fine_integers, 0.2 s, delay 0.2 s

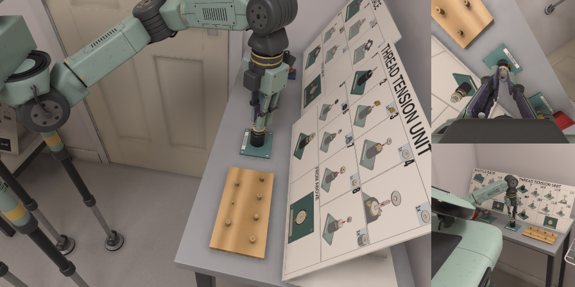R 758 -59 87, 0 0 -100, -59 81 0, 16. Camera 642 -589 529, 1 71 -70, 100 -4 -2
75824,-5862,8734,-9754,29847,10,1602

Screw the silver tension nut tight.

75845,-5865,8728,3457,31212,3,1114
